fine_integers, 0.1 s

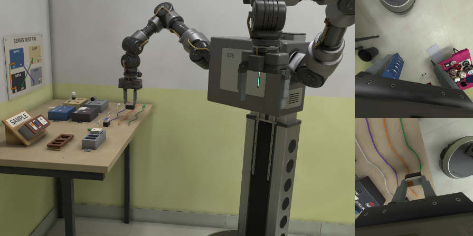R 178 -651 92, 0 -1 -100, -57 82 -1, 37. L 525 353 324, 0 0 -100, 0 100 0, 110. Base. Camera 1354 902 523, -68 -69 -25, -72 69 3
17778,-65118,9190,9329,-29997,84,3683,52532,35291,32449,0,-31415,-8,11000,0,0,0

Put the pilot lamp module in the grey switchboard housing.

17693,-65107,13373,9319,-29997,35,2693,52540,35304,32442,-1,-31416,1,11000,0,0,4
